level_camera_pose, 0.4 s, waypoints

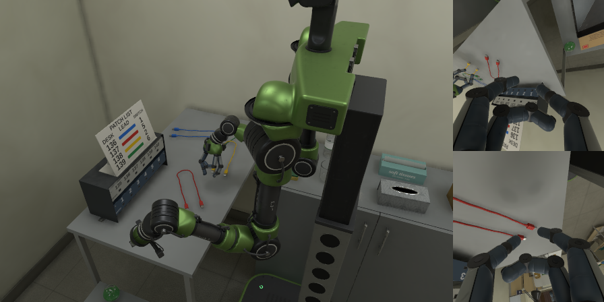R -81 986 1150, -16 87 -47, 82 -15 -55, 5, tips 0 -21 145, 12 23 147, -12 -21 97. L -258 891 732, -13 79 60, -83 24 -50, 5, tips 0 21 146, 12 -23 146, -12 22 97. Base. Camera 1998, 0 60 80, 100 0 0
R480746537484587453582485445005t500500500i500500500m500500500 L436723433487579560417524450005t500500500i500500500m500500500 B500500500

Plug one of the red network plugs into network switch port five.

R471762515499585447595485475004 L435723433487579560417524450004m500500501
